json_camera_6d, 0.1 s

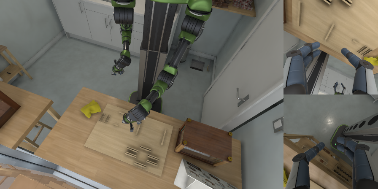R -225 -198 1390, -13 22 97, 91 -36 20, 31, tips 0 -25 145, 12 24 146, -12 24 147. L -61 192 1026, 10 38 92, -99 11 6, 55, tips 0 37 146, 12 -35 146, -12 -35 147. Base. Camera 2038, 6 -55 -83
{"right": {"position": [-0.225, -0.198, 1.390], "rotation": [-0.395, -0.906, 0.152, 0.910, -0.364, 0.200], "gripper": 0.031, "thumb": [0.000, -0.025, 0.145], "index": [0.012, 0.024, 0.146], "middle": [-0.012, 0.024, 0.147]}, "left": {"position": [-0.061, 0.192, 1.026], "rotation": [0.080, 0.919, -0.387, -0.992, 0.113, 0.062], "gripper": 0.055, "thumb": [0.000, 0.037, 0.146], "index": [0.012, -0.035, 0.146], "middle": [-0.012, -0.035, 0.147]}, "base": [0.000, 0.000, 0.000]}

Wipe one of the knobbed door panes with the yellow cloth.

{"right": {"position": [-0.225, -0.199, 1.390], "rotation": [-0.397, -0.905, 0.153, 0.909, -0.364, 0.201], "gripper": 0.031, "thumb": [0.000, -0.025, 0.145], "index": [0.012, 0.023, 0.146], "middle": [-0.012, 0.023, 0.146]}, "left": {"position": [-0.060, 0.190, 1.026], "rotation": [0.081, 0.918, -0.387, -0.992, 0.113, 0.061], "gripper": 0.055, "thumb": [0.000, 0.037, 0.146], "index": [0.012, -0.036, 0.146], "middle": [-0.012, -0.036, 0.147]}, "base": [-0.004, -0.047, -0.090]}
